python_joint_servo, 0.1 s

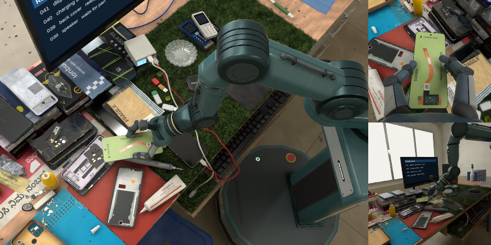R joints 5 2 61 119 -13 -47 81, 624 -34 83, 74 6 -67, 19 -98 12, 46, tips 0 -31 122, 10 24 122, -10 34 124. Torso joints 728. Camera 601 328 955, -12 -43 -89, -99 7 10
arm.servo_j([0.095, 0.043, 1.065, 2.069, -0.226, -0.828, 1.417])
arm.gripper.move(0.046)
arm.move_thumb(0.000, -0.031, 0.122)
arm.move_index(0.010, 0.024, 0.122)
arm.move_middle(-0.010, 0.034, 0.124)
torso.move(0.728)

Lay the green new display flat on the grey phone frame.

arm.servo_j([0.161, -0.016, 1.087, 1.989, -0.495, -0.777, 1.455])
arm.gripper.move(0.031)
arm.move_thumb(0.000, -0.025, 0.121)
arm.move_middle(-0.010, 0.024, 0.122)
